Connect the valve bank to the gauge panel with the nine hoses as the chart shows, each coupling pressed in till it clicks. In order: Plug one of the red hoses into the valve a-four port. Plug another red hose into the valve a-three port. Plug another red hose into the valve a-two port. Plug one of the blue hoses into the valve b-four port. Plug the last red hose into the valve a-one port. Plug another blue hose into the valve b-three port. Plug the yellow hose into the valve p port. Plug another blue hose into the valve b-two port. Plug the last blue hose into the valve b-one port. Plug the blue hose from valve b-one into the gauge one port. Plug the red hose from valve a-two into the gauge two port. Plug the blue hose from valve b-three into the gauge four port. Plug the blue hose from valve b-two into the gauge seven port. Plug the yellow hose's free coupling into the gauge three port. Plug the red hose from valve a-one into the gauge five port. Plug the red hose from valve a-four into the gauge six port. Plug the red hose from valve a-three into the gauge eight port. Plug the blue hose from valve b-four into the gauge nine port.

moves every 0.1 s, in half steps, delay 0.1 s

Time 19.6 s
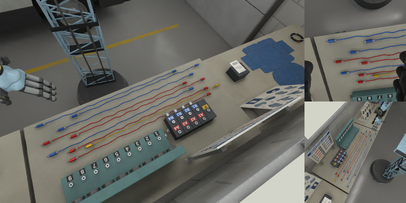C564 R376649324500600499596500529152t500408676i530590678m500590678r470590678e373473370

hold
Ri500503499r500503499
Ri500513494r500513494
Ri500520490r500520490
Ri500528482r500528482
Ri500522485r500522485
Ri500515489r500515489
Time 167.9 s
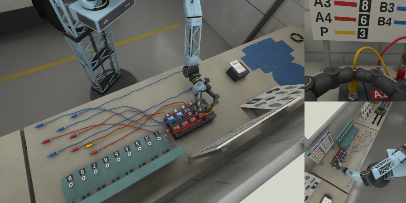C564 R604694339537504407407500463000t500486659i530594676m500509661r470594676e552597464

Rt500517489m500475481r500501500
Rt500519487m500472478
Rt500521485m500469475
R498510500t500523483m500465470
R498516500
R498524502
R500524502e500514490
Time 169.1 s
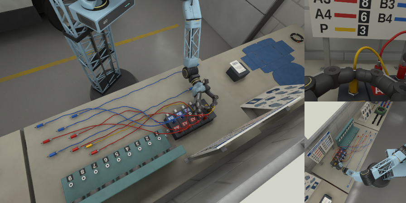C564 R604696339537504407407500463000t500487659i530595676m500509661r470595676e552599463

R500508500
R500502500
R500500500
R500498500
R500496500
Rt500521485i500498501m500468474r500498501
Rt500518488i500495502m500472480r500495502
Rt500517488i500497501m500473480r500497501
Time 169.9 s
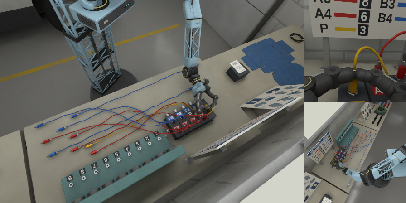C564 R604696339537504407407500463000t500487659i530594676m500509661r470594677e552598464

Rt500519487i500499500m500470477r500499500
Rt500521484i500502499m500467473r500502499
Rt500519487i500505498m500471477r500505498
Rt500507493i500517492m500486488r500515492
Rt500494499i500522488m500505497r500520489
R498498500t500489501i500525484m500513499r500522486
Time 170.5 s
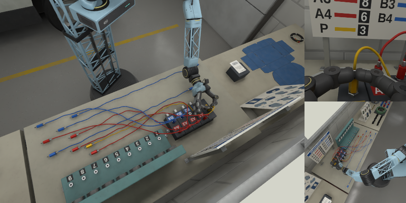C564 R604696339537504407407500463000t500486658i530606671m500509660r470604671e552598464

R498498502t500488501i500516489m500515500r500520486
Rt500491500i500511491m500511501
Rt500497499m500504500r500509493
Ri500503497
R496500510i500504496m500499500r500501499
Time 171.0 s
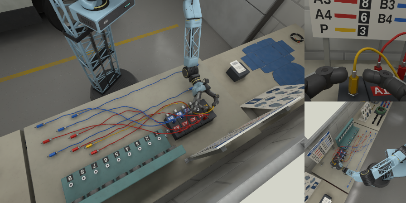C564 R603696339537504407407500463024t500476657i530622660m500523660r470626656e552598464

R488500526
R480496550
R471492570
R469488578502502500500
R471486570504506498500e494454542
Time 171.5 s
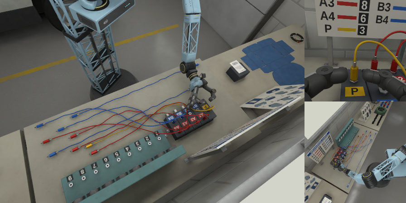C564 R598695352537505407407500463022t500476658i530622659m500522660r470625657e551593474

R480482554510514494500
R486484538518522490500
R490484530524526486500
R492484524526528486500
R492484522526528486500
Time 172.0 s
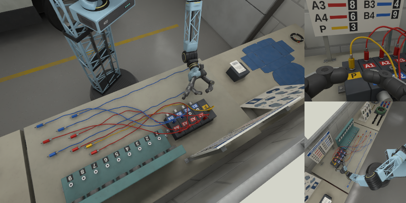C564 R594691363522517404403513479022t500476658i530622659m500522660r470625657e549578475

R494482520528528486500
R494482520528526486500
R494480518530526486500
R492480516530524488500
R494478516530524488500
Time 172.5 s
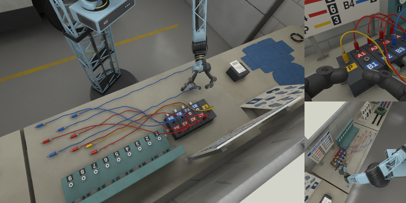C564 R592687368505537407404526505022t500476658i530622660m500522660r470625657e544561468

R494480518530524488500
R494480518532524486500
R492480516532522486500
R490480516532522486500
R488486518534522488500
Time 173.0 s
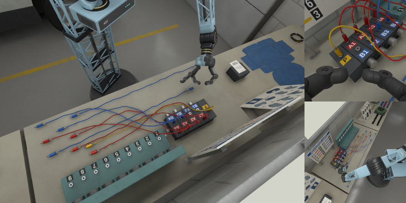C564 R590683374494560420411533531022t500476658i530622660m500522660r470625657e536545457

R488490520534520488500
R486494520534520488500
R486498520534520490500
R488504520534520490500
R488510518536520490500
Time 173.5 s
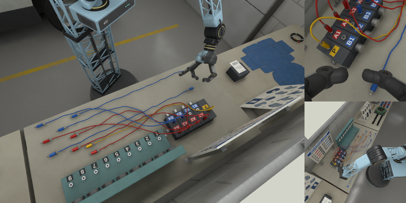C564 R587682380489580441421529554022t500476658i530622660m500522660r470625657e527535443

R488514516536520488500
R488518512536520488500
R488522510534520488500
R490524508534520488500
R490524506534520488500
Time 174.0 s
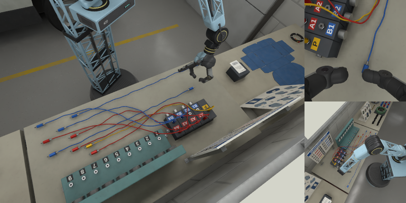C564 R585687384490594467435519573022t500476658i530622660m500522660r470625657e519533425

R492526504534522488500
R494526502534522488500
R494528502534522486500
R494530500532522486500
R492532500532522486500
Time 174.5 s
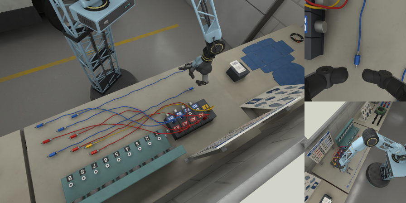C564 R583693386497600495451503587022t500476658i530622660m500522660r470625657e510538406

R494538502526518490500
R496544500518512494500
R498544502
R500532500
R500518500
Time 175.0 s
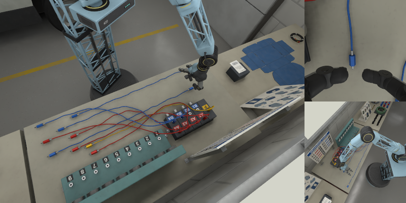C564 R583703387502600508459493591022t500476658i530622660m500522660r470625657e507546395

hold
R498502500
hold
hold
R498516498502498500500
R496534496502496500500
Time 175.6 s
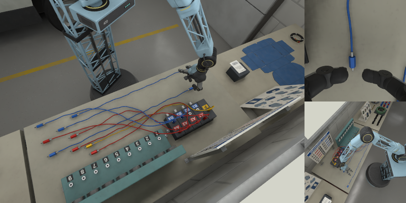C564 R582704387502600508459494591022t500476658i530622660m500522660r470625657e507547394

R496556494502492500500
R496562494500488498500
R496562498
R498552498500496500500
R500540500
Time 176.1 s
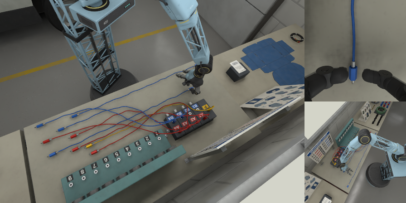C564 R582717386502600509453493588022t500476658i530622660m500522660r470625657e510558390

R500528500
hold
R498502500
hold
hold
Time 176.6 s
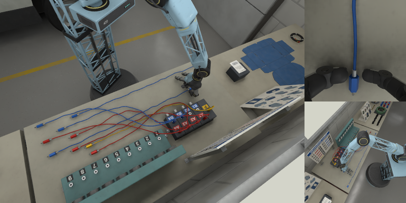C564 R581722386501600509453492588022t500476658i530622660m500522660r470625657e511561389

hold
R500500500t500503500i500503497m500497500
Rt500504500m500496500
Rt500504500m500496500
Rt500504500m500496500
Rt500503500m500496500
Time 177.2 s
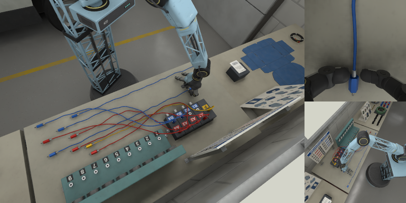C564 R582722386501600509453492588014t500480658i530621660m500517660r470625657e511561390

Rt500503500m500496500
Rt500504500m500496500
Rt500504500m500496500
Rt500504500m500496500
Rt500504500m500496501
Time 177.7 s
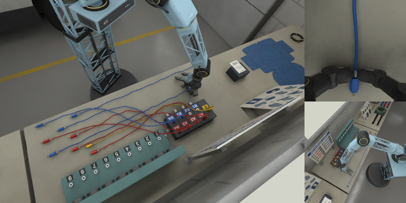C564 R582722386501600509453492588004t500484658i530621660m500512660r470625657e511561390

Rt500503498i500503497m500495497r500498501
Rt500506496i500499500m500489493r500493506
R500490500t500503497i500497502m500493495r500493506
R500472498t500504498i500498502m500493497r500494505
R500452498494496500500i500500499m500492496r500492506
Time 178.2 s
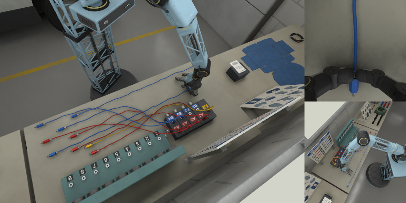C564 R582720385501600509453493588001t500486657i530614666m500510659r470618662e511559390

R498442498488490504500i500501499r500492506
R498444500480482510500t500505497m500491495r500492505
R498452498474478514500t500506497m500490494r500494504
R498458500470478516500m500489494r500497502
R498462500470478518500t500507497
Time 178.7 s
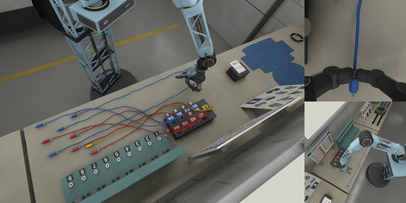C564 R581708384494600492441503580000t500486657i530611668m500510660r470608669e516547404

R498462498468478518500t500507496i500505496m500488493r500501499
R496464496468478516500t500508496m500487492
R494464496466478516500t500509495m500486491r500502499
R494464496466478516500m500485491
R494464496464480516500m500484490
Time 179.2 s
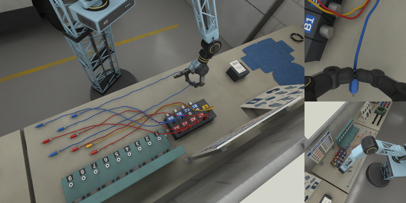C564 R579698383485592465426513566000t500487658i530612668m500510660r470610668e524541425

R492466494464480516500
R490466492464480514500t500510494i500504497m500483489r500499501
R488468490466480514500
R486470488464480514500t500511494m500481488
R486470486464480514500
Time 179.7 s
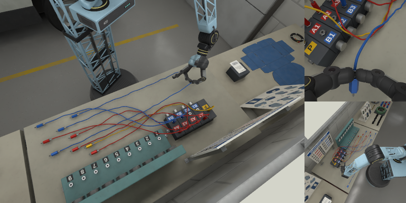C564 R577690380484577438414520547000t500487658i530613667m500510660r470610669e531539446

R484472484464478514500t500512493i500502499m500480487r500500499
R482472482464478514500
R478474480464478514500t500513492i500501499m500479485r500499500
R478478478464478512500m500478485r500497502
R478480476466478512500i500498501m500477484r500496503
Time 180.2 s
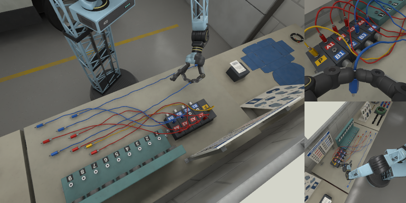C564 R572684375490554416405520524000t500487658i530614666m500510660r470609669e536543464

R478482472466478512500t500514491i500496502m500477483
R476484470466478512500i500495503m500476483r500497502
R476486466466476512500i500494504m500475482
R478488464468474512500t500515490i500493504m500475481r500498501
R478490458468474510500
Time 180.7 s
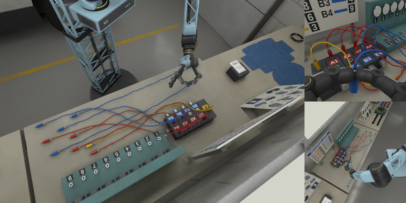C564 R567679367504529404401513500000t500487658i530607670m500510660r470604672e541554477

R482494454470472510500t500516489i500496502m500474480r500498501
R486498450470470510500
R490500448472468508500i500498501m500473479r500498501
R498504448474468506500t500517488i500497501m500472478r500498501
R507510440480470504500
